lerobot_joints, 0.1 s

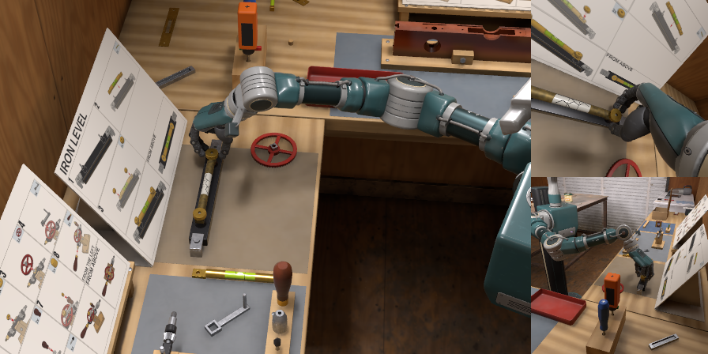R joints 83 15 -64 59 51 -75 33, 745 -28 60, 0 0 -100, 99 12 0, 28, tips 16 25 124, 24 69 126, 6 68 125, -10 40 63, -21 39 57. Torso joints 562. Base. Camera 28 1102 1426, 31 -60 -74, -89 -45 -1
{"j1.pos": 83.0, "j2.pos": 15.2, "j3.pos": -64.0, "j4.pos": 59.5, "j5.pos": 51.2, "j6.pos": -75.4, "j7.pos": 32.7, "grip.pos": 29, "thumb_x.pos": 15.7, "thumb_y.pos": 25.2, "thumb_z.pos": 124.5, "index_x.pos": 24.3, "index_y.pos": 68.5, "index_z.pos": 125.9, "middle_x.pos": 6.0, "middle_y.pos": 67.6, "middle_z.pos": 125.3, "ring_x.pos": -10.0, "ring_y.pos": 39.8, "ring_z.pos": 63.4, "little_x.pos": -21.3, "little_y.pos": 39.3, "little_z.pos": 57.3, "t1.pos": 562.3, "forward.pos": 0.0, "left.pos": 0.0, "turn_left.pos": 0.0}

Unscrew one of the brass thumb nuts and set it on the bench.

{"j1.pos": 85.1, "j2.pos": 7.8, "j3.pos": -67.0, "j4.pos": 53.8, "j5.pos": 38.9, "j6.pos": -88.3, "j7.pos": 62.4, "grip.pos": 19, "thumb_x.pos": 14.9, "thumb_y.pos": 31.6, "thumb_z.pos": 124.5, "index_x.pos": 23.3, "index_y.pos": 66.5, "index_z.pos": 124.9, "middle_x.pos": 5.9, "middle_y.pos": 61.9, "middle_z.pos": 125.3, "ring_x.pos": -10.0, "ring_y.pos": 39.9, "ring_z.pos": 65.9, "little_x.pos": -21.2, "little_y.pos": 39.3, "little_z.pos": 59.8, "t1.pos": 562.3, "forward.pos": -0.1, "left.pos": 0.1, "turn_left.pos": 0.0}
